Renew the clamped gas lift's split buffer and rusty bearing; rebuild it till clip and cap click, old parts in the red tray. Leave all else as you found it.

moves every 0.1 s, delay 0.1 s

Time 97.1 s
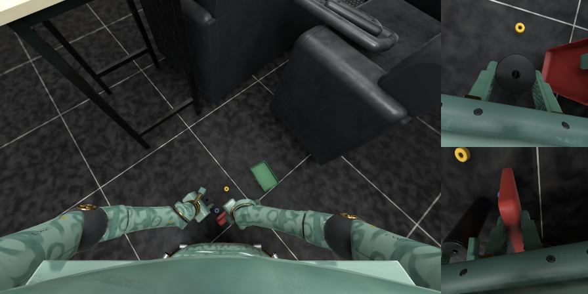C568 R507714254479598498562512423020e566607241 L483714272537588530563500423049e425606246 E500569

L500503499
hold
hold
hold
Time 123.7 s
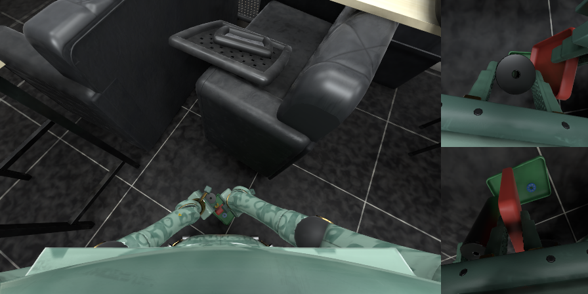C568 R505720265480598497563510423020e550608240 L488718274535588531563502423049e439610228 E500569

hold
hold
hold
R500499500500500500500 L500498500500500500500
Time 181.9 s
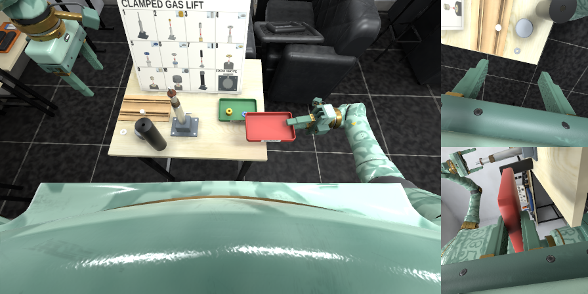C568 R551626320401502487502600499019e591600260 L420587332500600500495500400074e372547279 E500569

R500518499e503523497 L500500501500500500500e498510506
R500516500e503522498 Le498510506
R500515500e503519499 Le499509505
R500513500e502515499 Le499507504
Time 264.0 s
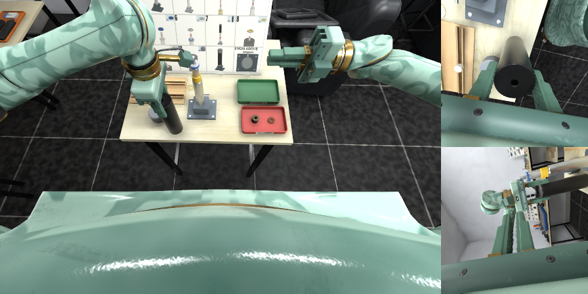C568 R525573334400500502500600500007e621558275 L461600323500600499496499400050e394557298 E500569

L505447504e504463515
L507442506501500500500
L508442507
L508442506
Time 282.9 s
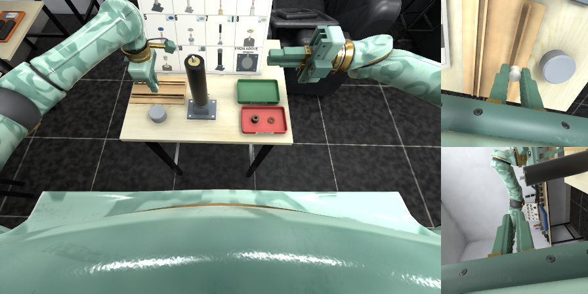C568 R525573334400500502500600500007e621558275 L448616353500600501497501400017e401566298 E500569

L531453490
L531453490
L532453490500501499500
L532453489
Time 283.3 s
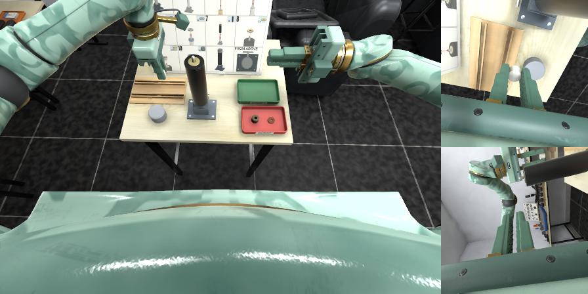C568 R525573334400500502500600500007e621558275 L460597349499600500497500400017e405554305 E500569

L532454489
L535458488e522469515
L537466487
L533479488
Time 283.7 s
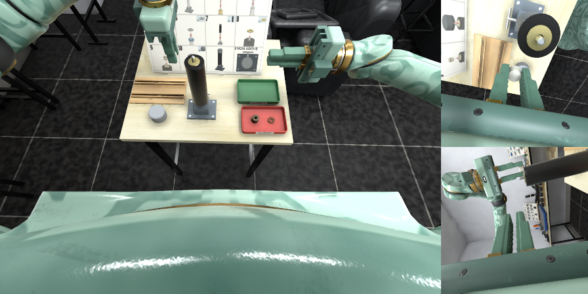C568 R525573334400500502500600500007e621558275 L474579344500600500496500400017e413541311 E500569

L525490491
L514496495
hold
hold
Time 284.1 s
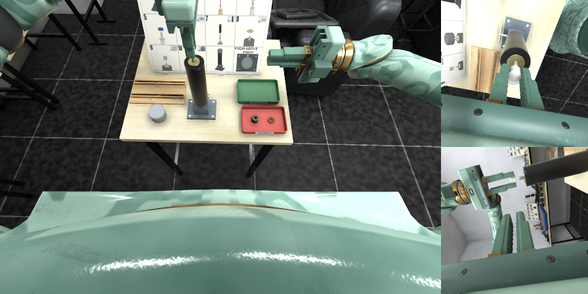C568 R525573334400500502500600500007e621558275 L483575341500600500496500400017e418538313 E500569

L500500499
hold
hold
hold
L500500499
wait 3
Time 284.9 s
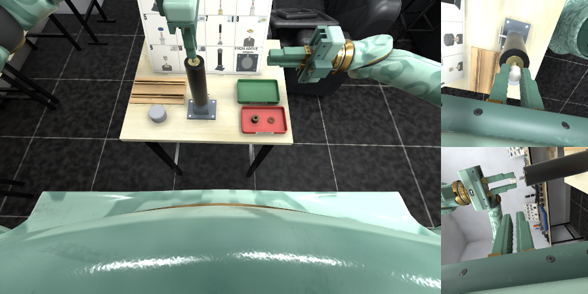C568 R525573334400500502500600500007e621558275 L483575341500600500496500400017e418538313 E500569

L500505500
L500511499
L499513499
L499511499
L500510500
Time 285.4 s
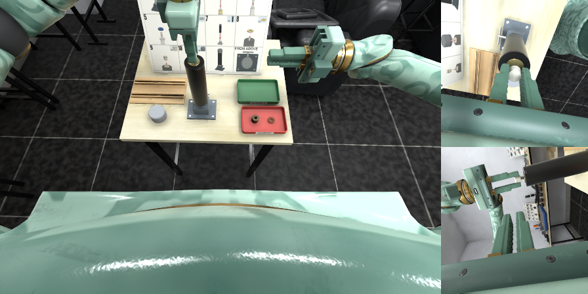C568 R525573334400500502500600500007e621558275 L483580341500600500496500400017e418542313 E500569

L500509499
L500510499
R500500501 L500508499
L500504499
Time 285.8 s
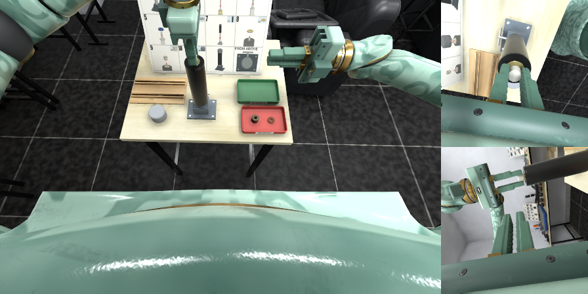C568 R525573334400500502500600500007e621558276 L483581341500600501496501400017e418542313 E500569

L500499499
L500498499
hold
hold
hold
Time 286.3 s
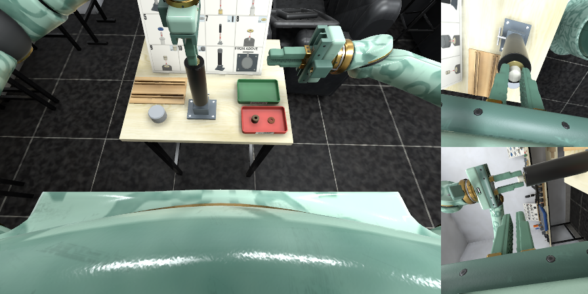C568 R525573334400500502500600500007e621558275 L483580341500600500496500400017e417542313 E500569

L500498499500500500515
L500499499
hold
hold
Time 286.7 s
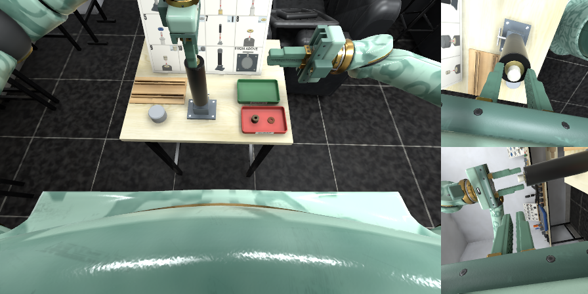C568 R525573334400500502500600500007e621558275 L483580341500600500496500400032e417542313 E500569

hold
hold
L500497500
L500490500e502496501
L499483500500500500531
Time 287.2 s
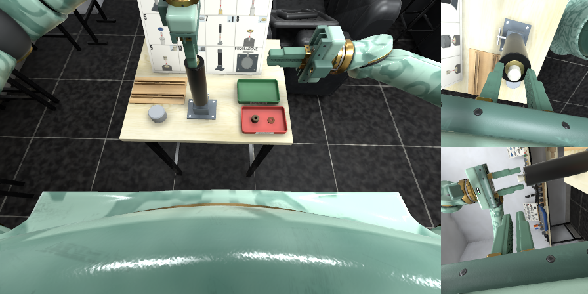C568 R525573334400500502500600500007e621558275 L483579341500600500496500400032e418541313 E500569

L496484499
L491490498
L484509497
L477526496
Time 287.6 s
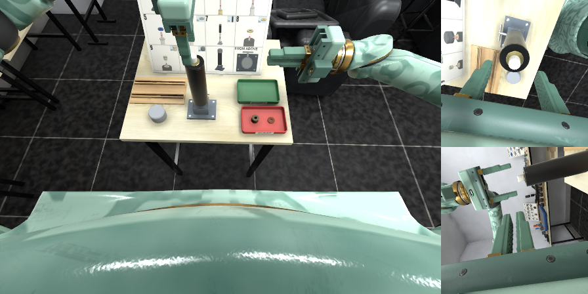C568 R525573334400500502500600500007e621558275 L479576340500600500496500400063e414539312 E500569

L471540494
L468544494e474537482
L467546494e475539479
L467546494e476536476
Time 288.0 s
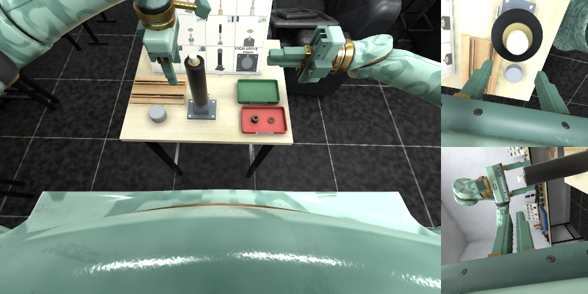C568 R525573334400500502500600500007e621558275 L467594338501600500496500400063e404554305 E500569

L467546494500500501500e478533474
L467546494
L468546493
L469543493
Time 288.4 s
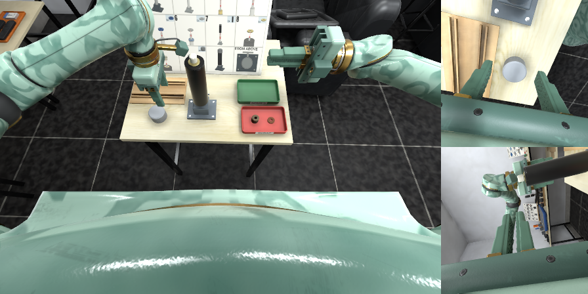C568 R525573334400500502500600500007e621558275 L453613337500600500496500400063e395567294 E500569

L475535495
L482525496
L491513498
L497504499
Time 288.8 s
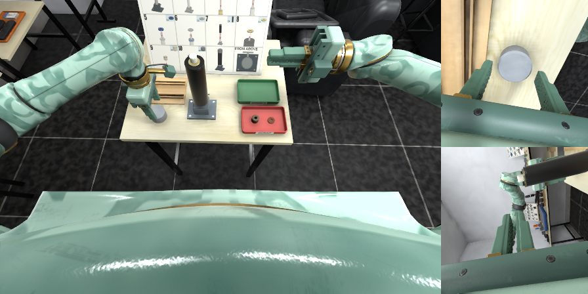C568 R525573334400500502500600500007e621558275 L445625335500600500496500400063e391572287 E500569

hold
hold
L500508500
L501516499
L501520499
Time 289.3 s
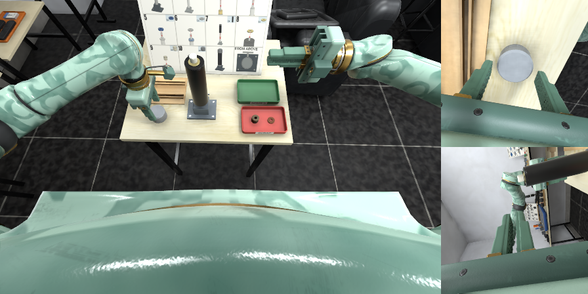C568 R525573334400500502500600500007e621558275 L445627335500600500496500400063e391574286 E500569

L500518499
L500511499
hold
hold
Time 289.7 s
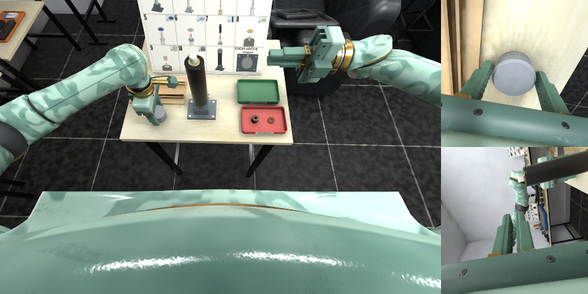C568 R525573334400500502500600500007e621558275 L446633335500600500496500400063e392576285 E500569

hold
L499500499500500500460
L500500499500500500460
L500500500500500500460
L500499500500500500490
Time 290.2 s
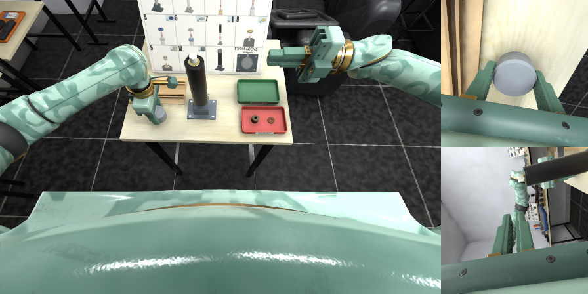C568 R525573334400500502500600500007e621558275 L446633335500600500496500400055e392576285 E500569

L500498500500500500490
L500495500500500500490
L501485500
L502471500
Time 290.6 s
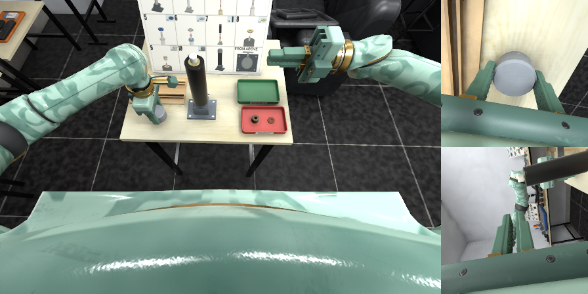C568 R525573334400500502500600500007e621558275 L446632335500600500496500400055e392575286 E500569

L505458501
L508451502
L511448502e502474519
L512447502e503472520
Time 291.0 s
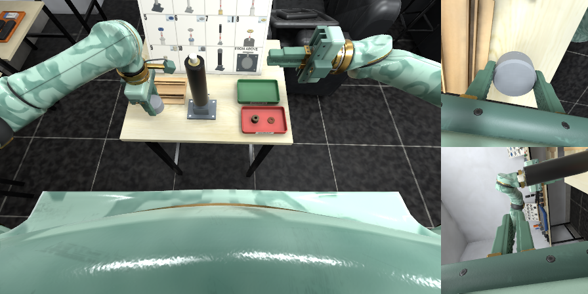C568 R525573334400500502500600500007e621558275 L448614336500600501496501400055e391565292 E500569

L512446502e504468520
L512446502
L514447503
L518449503
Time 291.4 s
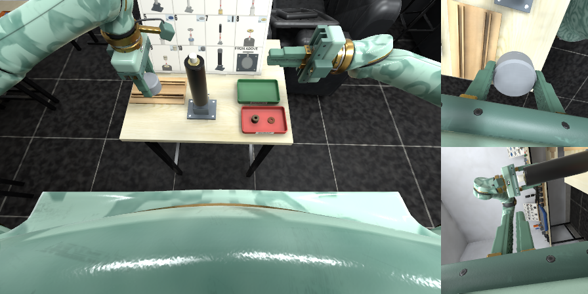C568 R525573334400500502500600500007e621558275 L453592336500600500496500400055e393551299 E500569

L527455505
L537463506
L545475507e538481522
L549486507e542491520
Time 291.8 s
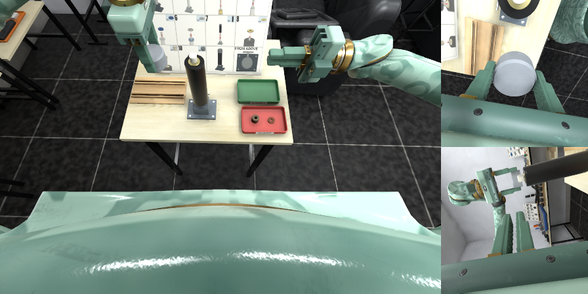C568 R525573334400500502500600500007e621558275 L465575338499600500496499400055e405538308 E500569

L545495506
L535499505
L521500503
L509500501
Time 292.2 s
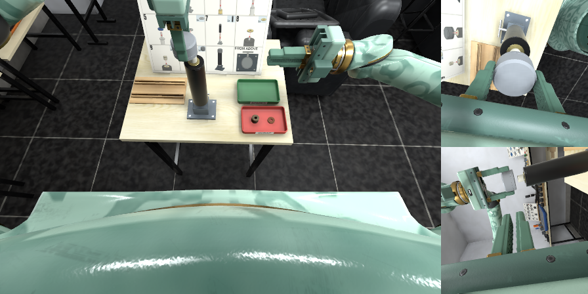C568 R525573334400500502500600500007e621558275 L482573340499600499496499400055e418536313 E500569

hold
hold
hold
L500508499
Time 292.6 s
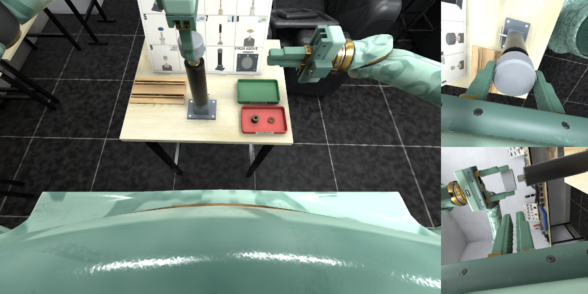C568 R525573334400500502500600500007e621558275 L483573341500600500496500400055e418536313 E500569

L499517499
L499521499
L500518499
L500514499
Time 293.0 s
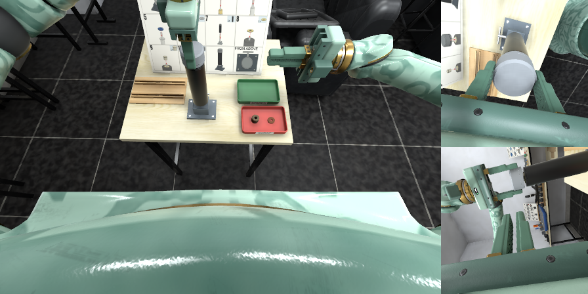C568 R525573334400500502500600500007e621558275 L483580341500600500496500400055e418542313 E500569

L500511499
L500507499
hold
L499502499
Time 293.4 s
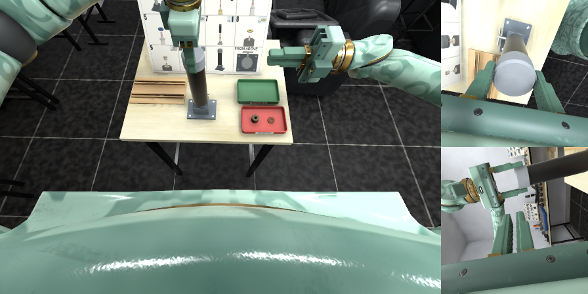C568 R525573334400500502500600500007e621558276 L483582341500600500496500400055e418543313 E500569

L499499499
L499498499e500502500
hold
hold
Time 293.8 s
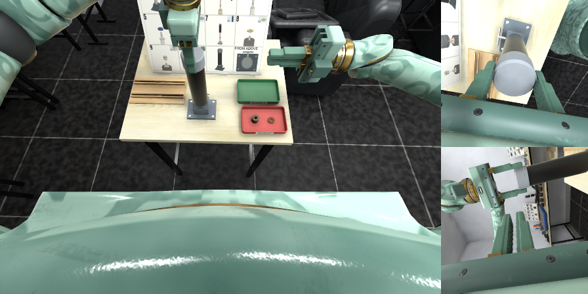C568 R525573334400500502500600500007e621558275 L483582340500600500496500400055e418544312 E500569

hold
L501498499500499500518
hold
L500498499500500500500
hold
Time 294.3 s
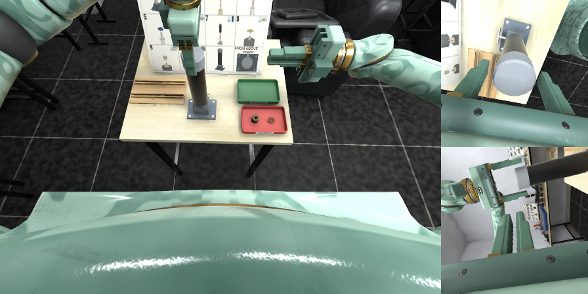C568 R525573334400500502500600500007e621558275 L483581340500600500497500400073e418543313 E500569

R500500499500500500540
R500499499500500500540 L500500500
R500499500500500500540
R500499500500500500514
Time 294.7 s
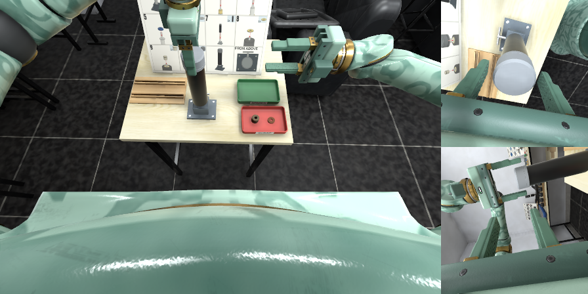C568 R525573334400500502500600500055e621558275 L483581341500600500496500400073e418543313 E500569

hold
hold
L500497499
L500486499
L498474500
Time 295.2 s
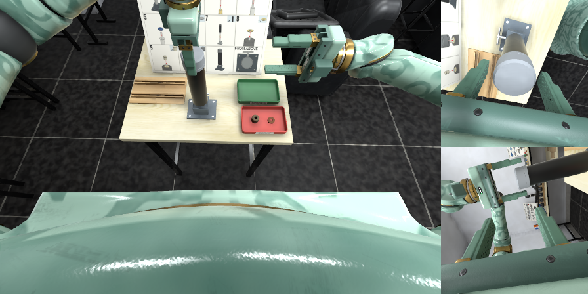C568 R525573334400500502500600500060e621558275 L483580340500600500496500400073e418542313 E500569

L491471499
L480476497
L464487494
L452496492e458502483
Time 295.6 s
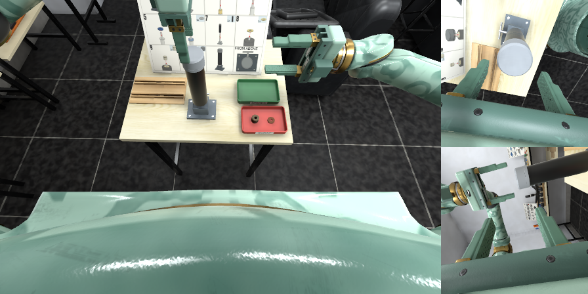C568 R525573334400500502500600500060e621558275 L477570340500600500496500400073e410534311 E500569

L446502491e454508478
L444503491e455507475
L444503491e457506472
L444503491
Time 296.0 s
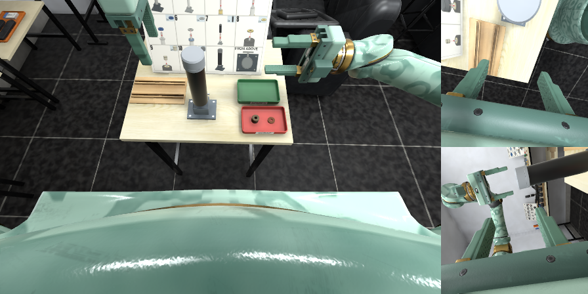C568 R525573334400500502500600500060e621558275 L455571337500600500496500400073e392537301 E500569

L445503491
L447503491
L457502493
L470501495
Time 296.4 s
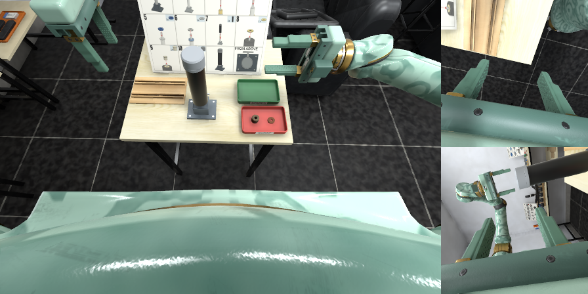C568 R525573334400500502500600500060e621558275 L433572334501600500496500400073e378538288 E500569

L484501497
hold
hold
hold
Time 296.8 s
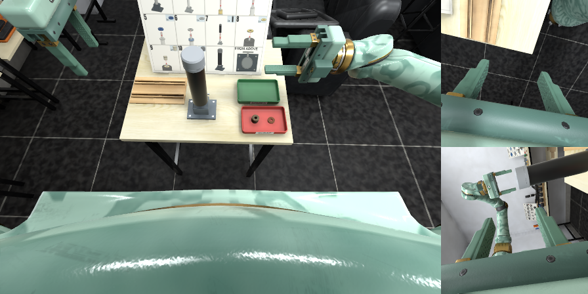C568 R525573334400500502500600500060e621558275 L427572333501600500496500400073e376539286 E500569

hold
hold
hold
hold
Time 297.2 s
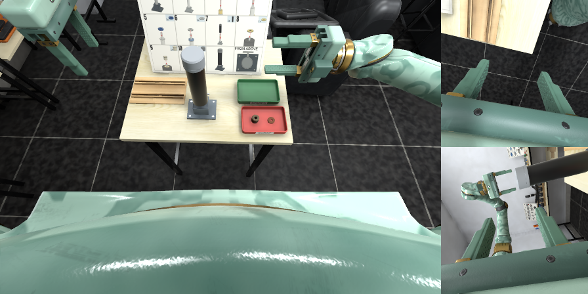C568 R525573334400500502500600500060e621558275 L427572333500600500496500400073e376538286 E500569

hold
hold
hold
hold
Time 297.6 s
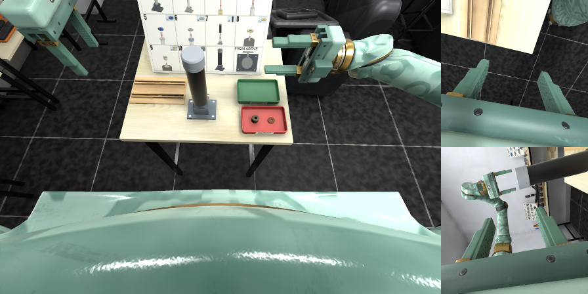C568 R525573334400500502500600500060e621558275 L427572333500600500496500400073e376538286 E500569

done
